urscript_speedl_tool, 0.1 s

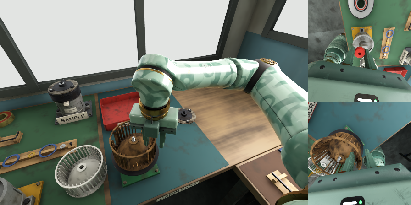R 1 349 251, 0 100 0, 99 0 -17, 32. L -429 265 87, 0 100 1, -7 -1 100, 28. Base. Camera 1339, 0 63 78, 100 0 0

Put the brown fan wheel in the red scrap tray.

speedl(in_tool([0.002, 0.004, 0.004, 0.00, 0.00, 0.00]), a=5) # right
rq_move(191) # right
speedl(in_tool([0.000, 0.000, 0.000, 0.00, 0.00, 0.00]), a=5) # left
rq_move(254) # left
set_base([0.000, 0.000, 0.00])
